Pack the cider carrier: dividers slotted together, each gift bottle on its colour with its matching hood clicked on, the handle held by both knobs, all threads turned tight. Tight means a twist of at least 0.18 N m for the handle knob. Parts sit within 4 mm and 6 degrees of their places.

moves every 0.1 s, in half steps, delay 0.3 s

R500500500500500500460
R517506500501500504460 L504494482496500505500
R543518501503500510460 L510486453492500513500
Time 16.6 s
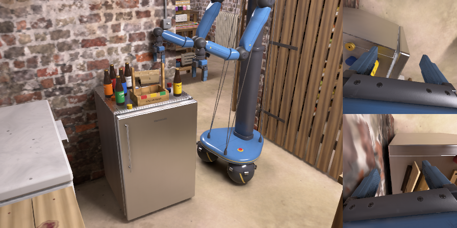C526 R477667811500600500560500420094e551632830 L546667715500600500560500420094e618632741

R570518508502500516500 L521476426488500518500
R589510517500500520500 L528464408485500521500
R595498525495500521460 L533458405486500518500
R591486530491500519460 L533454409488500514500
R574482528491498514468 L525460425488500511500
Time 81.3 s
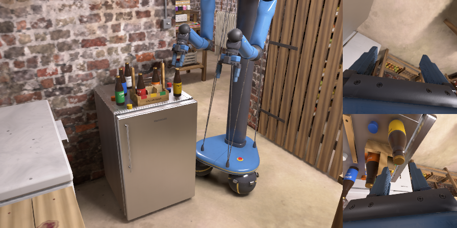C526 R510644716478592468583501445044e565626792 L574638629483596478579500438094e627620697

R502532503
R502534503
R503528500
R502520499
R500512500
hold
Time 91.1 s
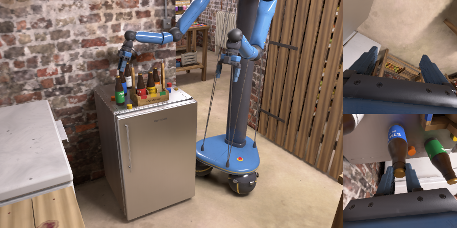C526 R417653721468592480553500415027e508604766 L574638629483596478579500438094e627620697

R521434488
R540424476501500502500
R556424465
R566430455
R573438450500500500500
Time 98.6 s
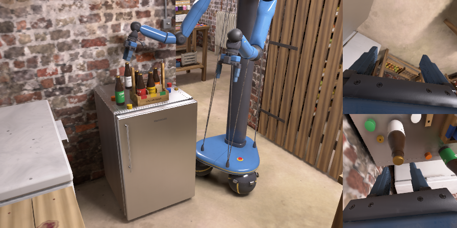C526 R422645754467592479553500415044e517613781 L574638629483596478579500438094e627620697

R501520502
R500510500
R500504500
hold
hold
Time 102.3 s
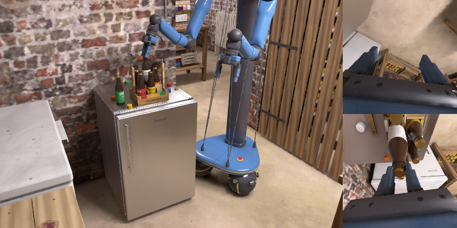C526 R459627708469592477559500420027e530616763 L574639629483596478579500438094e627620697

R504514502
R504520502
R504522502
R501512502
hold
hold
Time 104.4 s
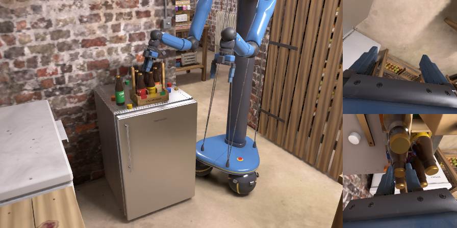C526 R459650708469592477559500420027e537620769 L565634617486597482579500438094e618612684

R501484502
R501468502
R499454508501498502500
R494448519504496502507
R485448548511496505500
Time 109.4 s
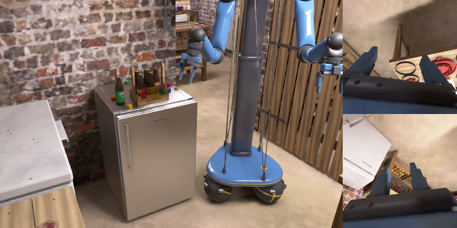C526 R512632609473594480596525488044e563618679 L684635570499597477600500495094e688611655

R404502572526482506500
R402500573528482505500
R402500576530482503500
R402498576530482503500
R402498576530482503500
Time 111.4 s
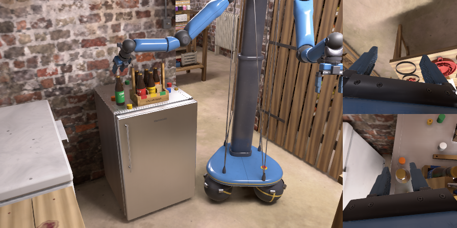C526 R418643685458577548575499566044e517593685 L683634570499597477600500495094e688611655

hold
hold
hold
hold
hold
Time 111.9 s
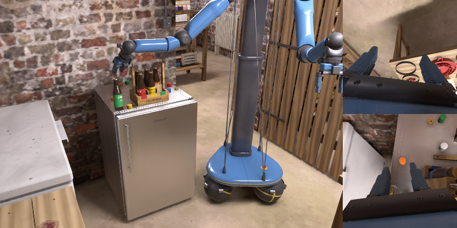C526 R418643684458577548575499567044e517593685 L683634570499597477600500495094e688611655

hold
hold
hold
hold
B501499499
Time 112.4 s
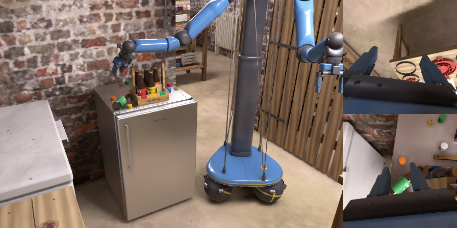C526 R418643684458577548575500567044e517593685 L683634570499597477600500495094e688611655

B503499498
B506499497
R500500500 B510499496
B513499495
B515499494
B518498493
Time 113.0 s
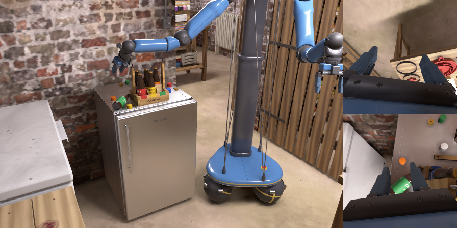C526 R417643685458577548575500566044e516593684 L682634568498597477600500494094e687611652

B520498492
B522498490
B524498489
B527497489
B529497488
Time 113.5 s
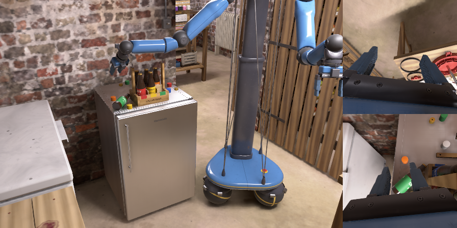C526 R415643681459577550577500564044e514593677 L676634557498597477600500491094e683611640

B530496487
B531496487
B533496486
B534497485
B535497485
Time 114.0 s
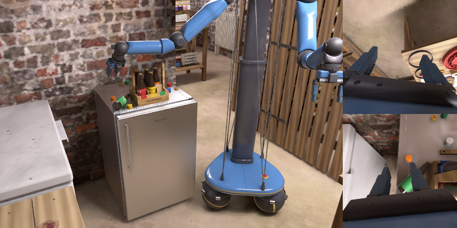C526 R410643676462577551580500560044e508593667 L665635539497597478599500486094e676611622

B536496485
B536496485
B536496485
B536496485
B537496485
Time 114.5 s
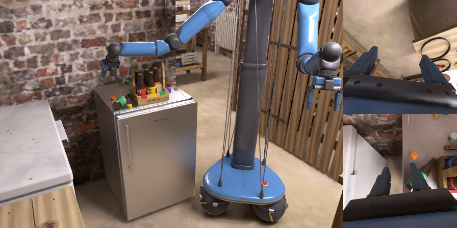C526 R404643670465577554583500555044e502593655 L651634519495597478598500481094e666611601

B536496485
B535496485
B534496485
B533497486
B532497487
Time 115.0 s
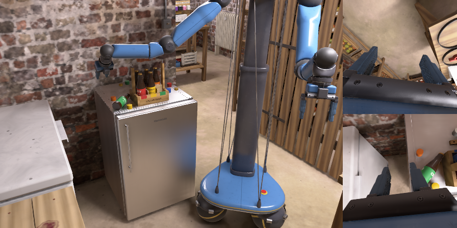C526 R397643663468577556586500550044e494593643 L635635498494597478597500475094e655611579

B530497487
B528496488
B527497489
B525497490
B522498490
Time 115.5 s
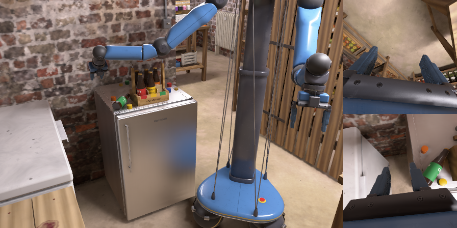C526 R391643658471577557589500546044e487593634 L619635481493597479595500470094e644611561

B520498491
B518498492
B515498494
B512499495
B510500496
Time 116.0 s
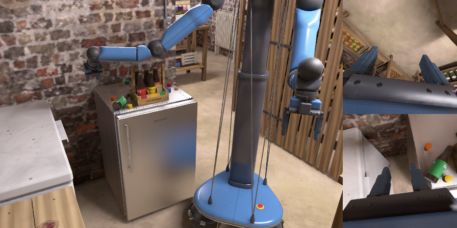C526 R386643655473577558591499542044e481593627 L608635469492597479594500466094e636611549

B507500497
B504499498
hold
hold
hold
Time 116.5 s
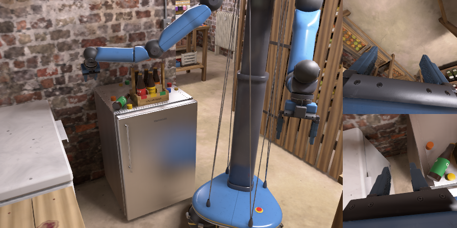C526 R384643653474577559591499541044e479593624 L603635464492597479594500465094e633611544

hold
hold
hold
R500500500 L500502500
R500510500e500512500 L500510500e500512500
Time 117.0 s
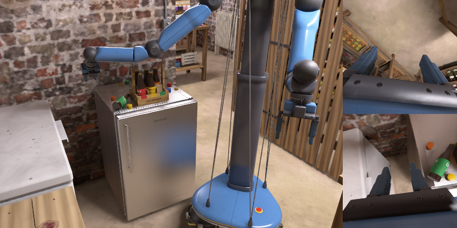C526 R384643654474577559591500541044e479593625 L602634464492597479594500465094e633611544

R501528502e500528500 L500526500e500528500
R501542502e500538500 L501540502e501540502
R500548500e500540500 L500548500e502542503
R499546498e500538500 L500548500e501542502
R499540498e500538500 L500540500e500540500
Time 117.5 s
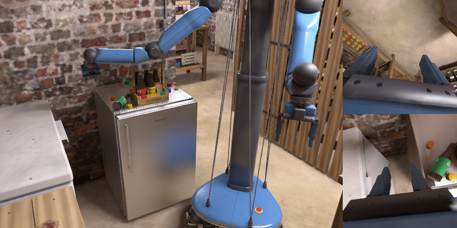C526 R384646654474577559591500541044e479596624 L602638464492597479594500465094e633614544

R500526500e500540500 L500528500e499538496
R501512502e501528502 Le499522496
R501502502
hold
hold
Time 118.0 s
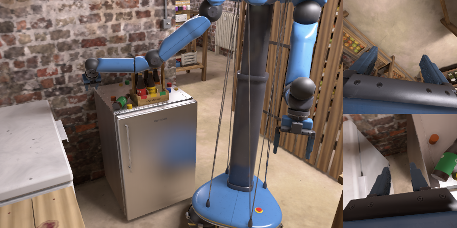C526 R384658654474577559591500541044e479607624 L602649464492597479594500465094e633626544

hold
R526508518487514499528
R554518540473528497500
R574526558463536497500
R587530566458544496500
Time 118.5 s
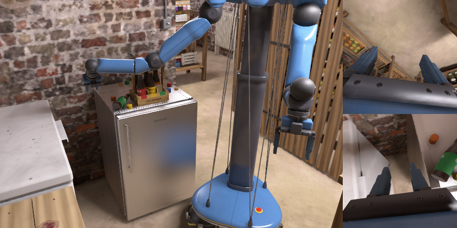C526 R384658654474577559591500541044e479608624 L602649464492597479594500465094e632626544

R592534566455546496500
R590538563455546496500
R583546556458542496500
R572554549463538497500
R552554534474528499500
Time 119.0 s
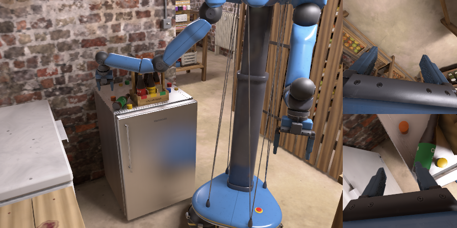C526 R407666671495595530600505500072e490618641 L602649464492597479594500465094e633626544

R531546519484516499500
R513526508
R503508500
hold
hold
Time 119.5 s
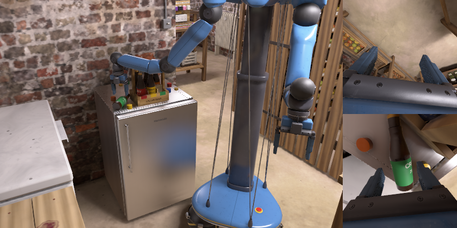C526 R422680680501600505596500473072e496622649 L602649464492597479594500465094e633626544

R501520502
R501540502
R500546500500502500500
R498544501
R498540501500500500500
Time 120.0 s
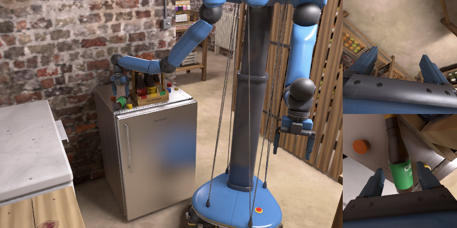C526 R422683680501600505596500473072e496622649 L602649464492597479594500465094e633626544

R500534500
R500524500
R500514500500500500460
R500506500500500500460
R500502500500500500460
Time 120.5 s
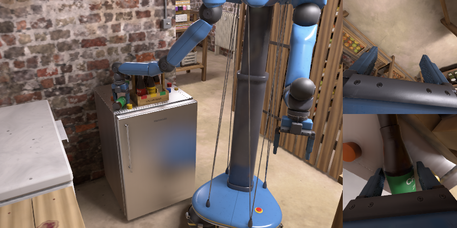C526 R422694680502600505596500473072e494620650 L602649464492597479594500465094e633626544

hold
R500498500500500500460
R501498502500500500490
R500496500500500500490
R499486498500500500490
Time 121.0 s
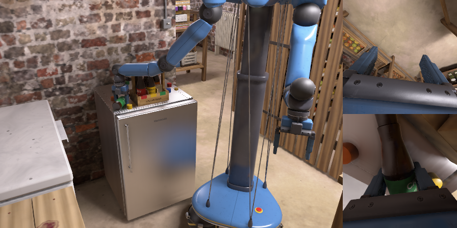C526 R422696680502600505596500473059e494620650 L602649464492597479594500465094e633626544

R496470498503498500500
R493446500509492499500
R493430500519484496500
R492436503533480494500
R496452505543478494500
R497464507548478495500
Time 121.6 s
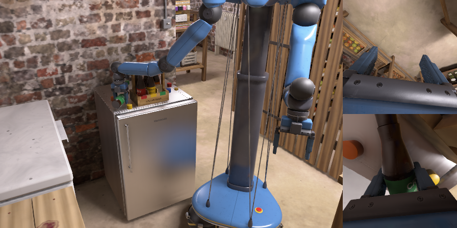C526 R421688680503599510597500477059e495621647 L602649464492597479594500465094e632626544

R500472507549480496500
R499476508549480499500
R501478509549480499500
R501480509550482501500
R500484507551482505500
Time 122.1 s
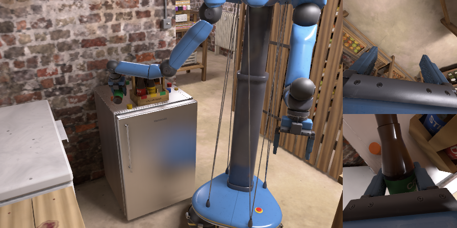C526 R420677682501586551600500497059e499626637 L602649464492597479594500465094e632626544

R501486504549480506500
R502488506549482506500
R502490506551482510500
R500490503550482511500
R498492501548484512500
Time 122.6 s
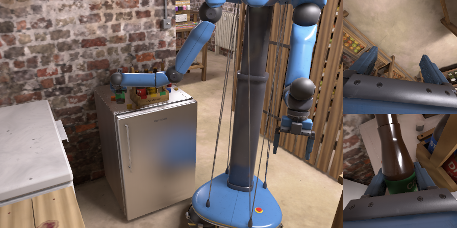C526 R420673684487552584599500516059e508631631 L602649464492597479594500465094e633626544

R497494500548486515500
R497496500541488512500
R497496500531492509500
R498496501516496505500
R501496502504500502500
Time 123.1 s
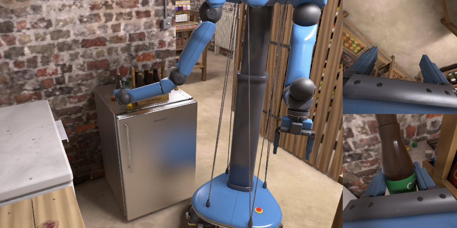C526 R419672685471510595596500529059e509632629 L602649464492597479594500465094e633626544

R503496500
hold
hold
hold
R500506500
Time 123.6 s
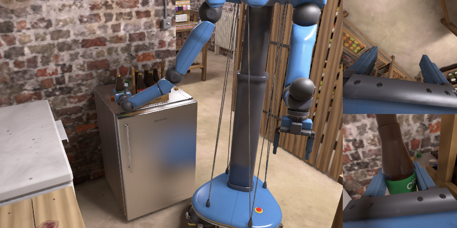C526 R419672685467495594595500533059e505630629 L602649464492597479594500465094e633626544

R500514500
R501512502
R501508502
hold
R502500499500500500516
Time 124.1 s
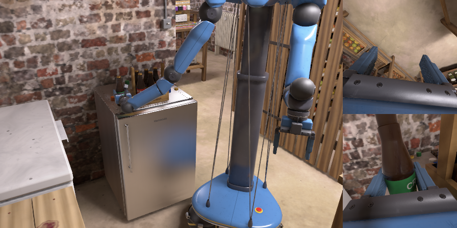C526 R419674685467495594594500533059e502628629 L602649464492597479594500465094e633626544

hold
hold
hold
R500498500
R500480500
